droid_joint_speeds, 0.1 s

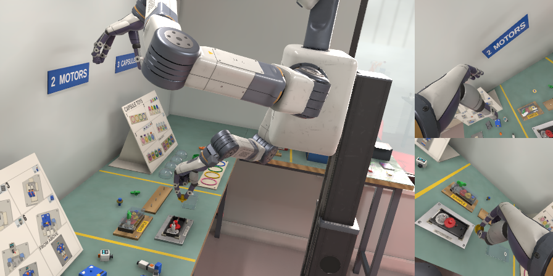R joints 12 17 -64 119 -16 -91 62, 373 -1 98, 3 0 -100, 100 3 3, 1, tips 15 34 124, 16 57 125, 7 44 65, -10 42 58, -22 41 52. L joints 100 37 -71 103 -110 97 -118, 568 126 514, 0 0 -100, -100 0 0, 96, tips 15 12 123, 21 -106 124, 4 -106 125, -13 -107 122, -28 -104 102. Torso joints 807. Camera 133 1205 688, 14 -94 -30, -97 -19 13

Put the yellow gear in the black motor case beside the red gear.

[0.05, -0.49, -0.19, -0.51, -0.23, -0.06, 0.13, 1.00, 0.000, 0.000, 0.000, 0.000, 0.000, 0.000, 0.000, 0.000, 0.000, 0.000, 0.000, 0.000, 0.000, 0.000, 0.000, 0.01, -0.01, 0.00, -0.01, 0.00, 0.01, 0.00, 0.00, 0.000, 0.000, 0.000, 0.000, 0.000, 0.000, 0.000, 0.000, 0.000, 0.000, 0.000, 0.000, 0.000, 0.000, 0.000, -0.003]
